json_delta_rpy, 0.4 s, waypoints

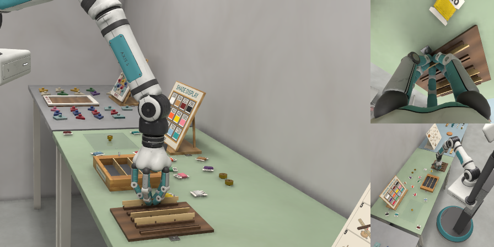R 599 -213 892, 0 0 -100, 33 -94 0, 14, tips 0 -14 146, 12 -4 147, 9 13 148, -9 13 148, -13 -4 147. Base. Camera 628 -1532 1394, 4 98 -21, 100 -3 6

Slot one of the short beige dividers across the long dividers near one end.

{"arm": {"position": {"x": -0.3, "y": 0.4, "z": -0.3}, "rotation": {"roll": -0.2, "pitch": -0.2, "yaw": 0.1}, "grip": 0.00, "thumb": {"thumb_x": 0.0, "thumb_y": 8.2, "thumb_z": -0.3}, "index": {"index_x": -9.3, "index_y": 3.6, "index_z": 1.4}, "middle": {"middle_x": 0.0, "middle_y": -0.1, "middle_z": -1.3}, "ring": {"ring_x": 0.1, "ring_y": 0.1, "ring_z": -1.4}, "little": {"little_x": 9.4, "little_y": 2.8, "little_z": 1.1}}, "base": {"forward": -0.5, "left": -0.5, "turn_left": 0.0}}
